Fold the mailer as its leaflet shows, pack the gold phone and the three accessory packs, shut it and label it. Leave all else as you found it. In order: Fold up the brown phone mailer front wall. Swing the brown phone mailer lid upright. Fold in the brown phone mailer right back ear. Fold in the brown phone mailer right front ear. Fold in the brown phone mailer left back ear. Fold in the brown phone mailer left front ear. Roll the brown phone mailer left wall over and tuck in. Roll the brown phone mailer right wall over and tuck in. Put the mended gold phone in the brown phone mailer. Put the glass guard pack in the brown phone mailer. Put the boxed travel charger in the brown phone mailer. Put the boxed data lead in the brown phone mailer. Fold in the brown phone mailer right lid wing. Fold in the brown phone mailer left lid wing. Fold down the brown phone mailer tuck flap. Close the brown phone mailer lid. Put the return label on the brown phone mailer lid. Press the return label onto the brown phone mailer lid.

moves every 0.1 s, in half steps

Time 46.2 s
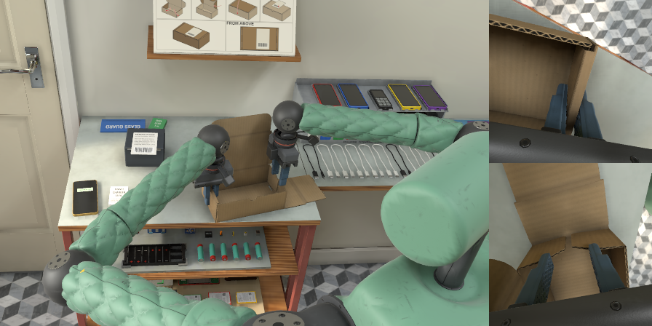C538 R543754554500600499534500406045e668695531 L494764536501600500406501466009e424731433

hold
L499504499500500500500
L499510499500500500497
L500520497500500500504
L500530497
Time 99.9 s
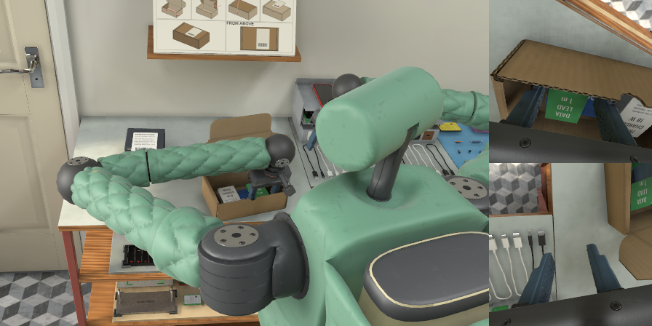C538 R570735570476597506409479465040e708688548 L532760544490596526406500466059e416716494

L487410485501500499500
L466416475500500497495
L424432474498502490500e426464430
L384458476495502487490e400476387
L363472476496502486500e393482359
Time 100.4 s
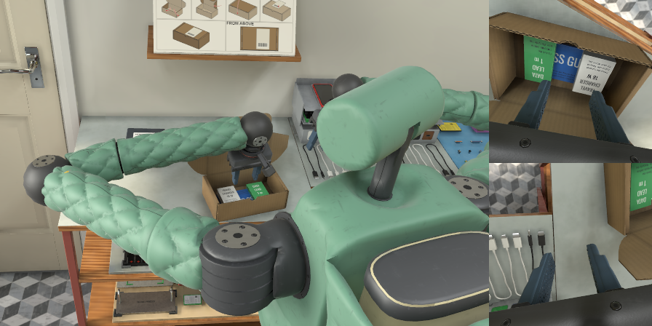C538 R570735569476597506409479465040e707688548 L517744539496597525406505466049e402707481

L360476473496502486494e401482351
L366474475496502486500
L364474477495500487497
L369474478495502487500
L369476478495502487500
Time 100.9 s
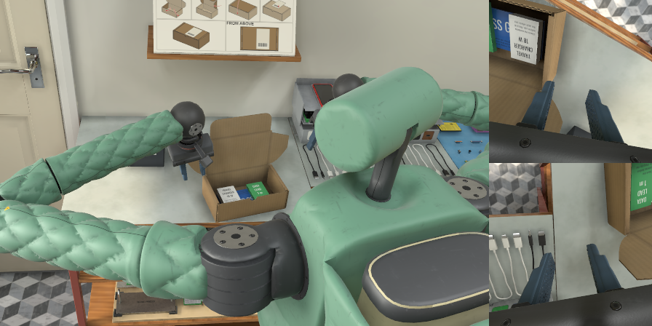C538 R570735569476597506409479465040e708688548 L479737533510597521407516468040e381701442

L391478480497500489500e466478388
L413482483500500492500
L451490491
L484496497499500499500
hold
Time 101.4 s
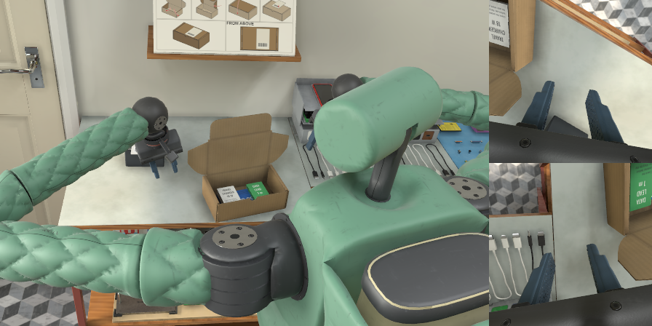C538 R570735569476597506409479465040e708688548 L463734530515597520408521468040e375697423

hold
hold
hold
L503498497
hold
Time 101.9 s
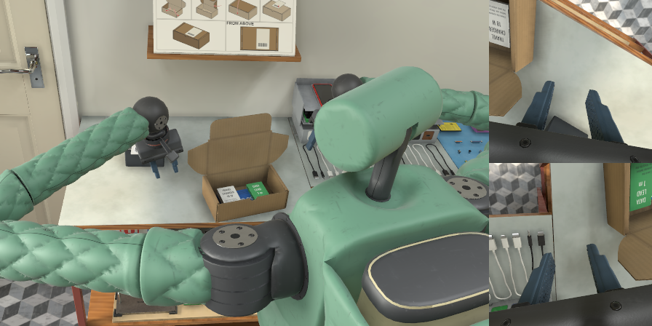C538 R570735569476597506409479465040e708688548 L464734530515597520408521468040e375697423

hold
hold
B497500500
B487500500
B472500500
B458500500
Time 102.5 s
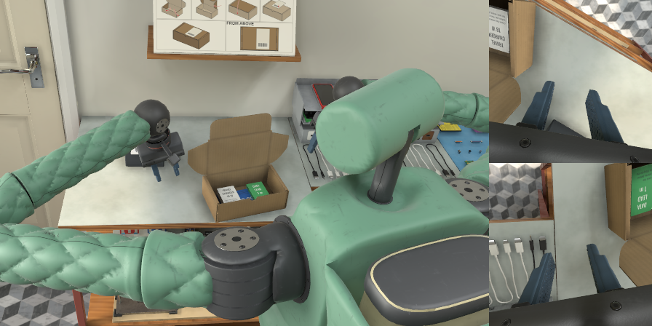C538 R571736565476597505409479465040e710688543 L465735526515597519408521468040e377697417

B447500500
B440500500
B438500500
B441500500
B449500500
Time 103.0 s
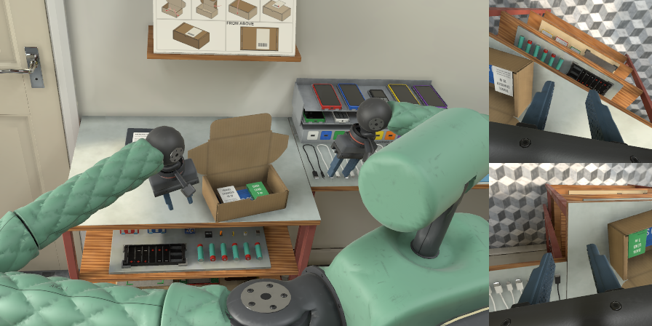C538 R582734538476597506409479465040e720688515 L475734499515597520408521468040e388697390

B459500501
L500500503 B473500501
B487500500
hold
hold
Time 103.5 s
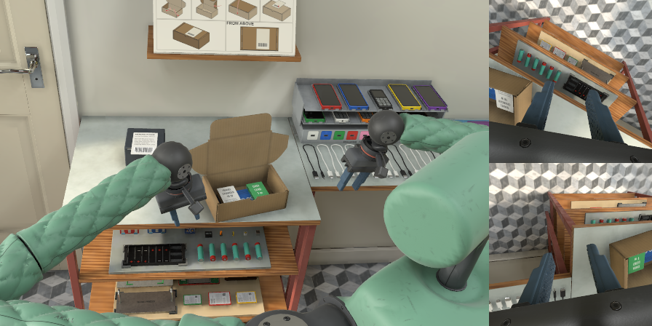C538 R586735525476597506409479465040e724688504 L481735486515597520408521468040e392698379

hold
hold
hold
hold
hold
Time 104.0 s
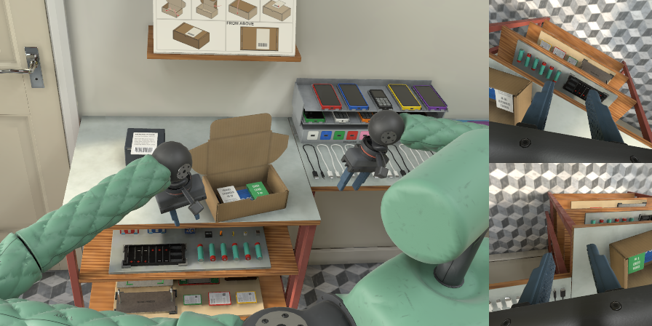C538 R587735525476597506409479465040e725688504 L481734486515597520408521468040e392697379

hold
R487492520506482505500 L495494523506518500500
R475486542510462509500 L491488546514536499500
R466484555512454514500 L489484563518544498500
R465486557512454514500 L489486566518546498500
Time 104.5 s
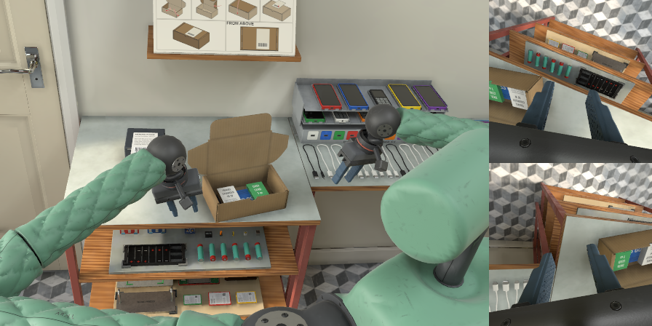C538 R582733533469595505419477446040e723689505 L479733494520595524403523488040e393698381

R466484558515452513500 L489486566520548499500
R467484554515454513500e471506520 L489484563520546499500
R467484554513454515500e471508520 L487484562520546499500
R467484554512456514500e469508523 L490484561518544498500
R467488554513456512500 L487486562517544499500
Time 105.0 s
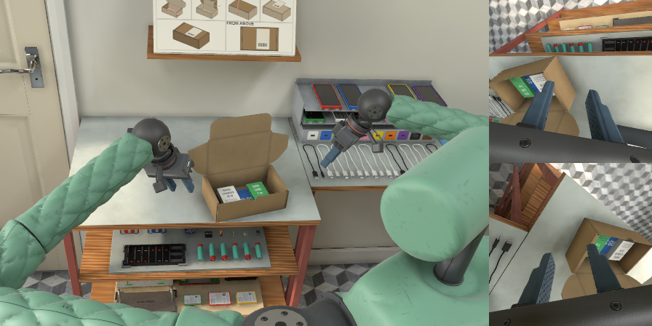C538 R573730548457590500452477415040e717690509 L476730511533590528408523533040e395701388

R469486553513456512500 L487486562517544499500e514510547
R469484553513456512500 L489484563520546499500
R468486550512458514500 L490486559518544498500
R468486550512458514500 L491486557517544499500
R467484551513456512500 L489486560517544499500
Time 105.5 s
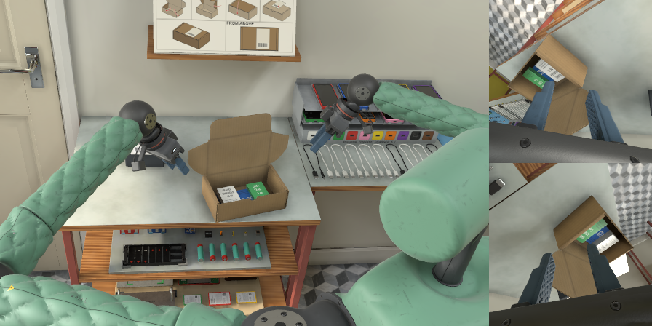C538 R565727560449586492487483402040e708694515 L473727526544586526427518566040e398704400

R468486550513456512500 L489486560518542498500
R468486550513456512500 L489486560518544498500
R470486551513456512500e429516533 L489486560520544499500
R470484548512460511500e432510530 L490486556517540499500
R482490529507474507500 L495490533511526499500
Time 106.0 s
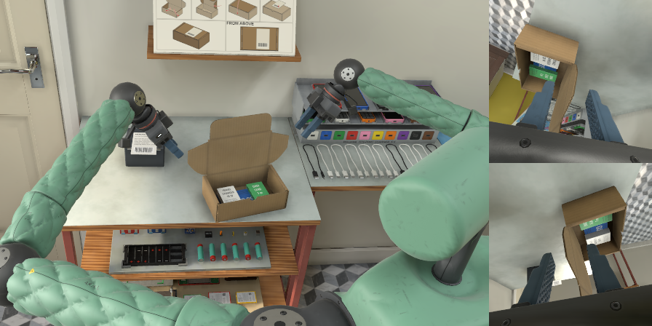C538 R556724576446581479530495405040e694697522 L470724544555581519461505592040e405707414

R493494507 L499494510
R500494497501500501500
hold
hold
hold
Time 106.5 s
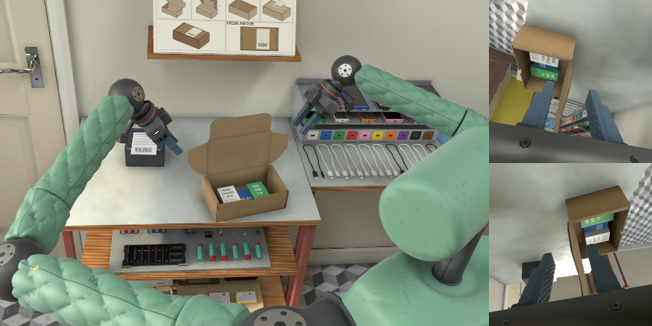C538 R556723577446581478534497406040e692697523 L469724545556581518466503594040e406707416

L501500501
R500500497 L500500500
R500498497
L500496497
hold
